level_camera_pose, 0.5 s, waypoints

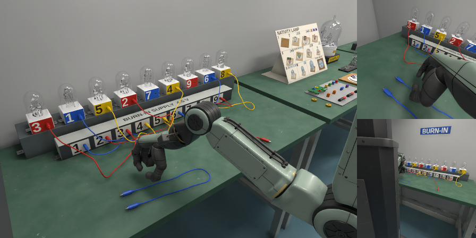R -97 512 549, -27 93 -23, -65 0 76, 11, tips 22 35 129, 23 79 131, 8 52 90, -13 48 79. Base. Camera 554, 0 51 86, 100 0 0
R476628387473593477435500576011t500500500i500500500m500500500r500500500 B500500500

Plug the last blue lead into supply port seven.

R467635380469593483452500588012m500500499
